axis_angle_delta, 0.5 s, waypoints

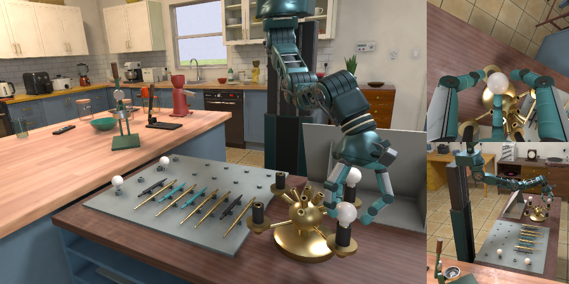R 672 315 169, 33 -11 -94, -9 -99 9, 53, tips 0 -35 153, 30 17 153, -29 17 152. Base. Camera 1201 335 481, -82 -48 -31, -49 87 -6

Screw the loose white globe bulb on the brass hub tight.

position: 0.1 0.0 0.0; rotation: 0.53 0.33 0.78 16.9; gripper: 5.3; thumb: 0.0 0.0 0.0; index: 0.0 0.0 0.0; middle: 0.0 0.0 0.0
base: 0.0 0.0 0.0
